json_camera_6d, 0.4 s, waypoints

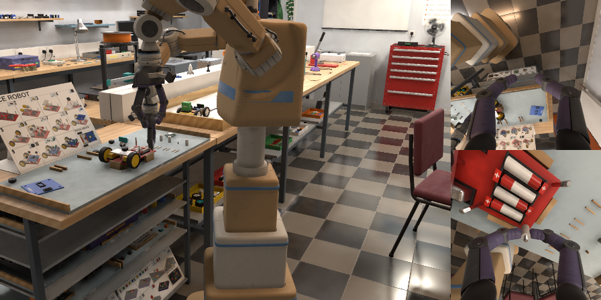R -292 -11 1708, -1 94 34, -2 -34 94, 8, tips 0 -13 129, 0 12 130. L -194 -78 1128, -2 95 32, -58 25 -77, 31, tips 0 24 146, 0 -23 147. Base. Camera 588, 2 -95 -32
{"right": {"position": [-0.292, -0.011, 1.708], "rotation": [-1.000, -0.002, -0.025, -0.023, -0.338, 0.941], "gripper": 0.008, "thumb": [0.000, -0.013, 0.129], "index": [0.000, 0.012, 0.130]}, "left": {"position": [-0.194, -0.078, 1.128], "rotation": [0.815, 0.199, -0.545, -0.580, 0.254, -0.774], "gripper": 0.031, "thumb": [0.000, 0.024, 0.146], "index": [0.000, -0.023, 0.147]}, "base": [0.000, 0.000, 0.000]}

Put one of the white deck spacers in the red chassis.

{"right": {"position": [-0.292, -0.006, 1.710], "rotation": [-1.000, -0.004, -0.027, -0.024, -0.338, 0.941], "gripper": 0.000, "thumb": [0.000, -0.010, 0.127], "index": [0.000, 0.005, 0.127]}, "left": {"position": [-0.194, -0.078, 1.128], "rotation": [0.815, 0.199, -0.545, -0.580, 0.254, -0.774], "gripper": 0.031, "thumb": [0.000, 0.024, 0.146], "index": [0.000, -0.024, 0.147]}, "base": [0.000, 0.000, 0.000]}
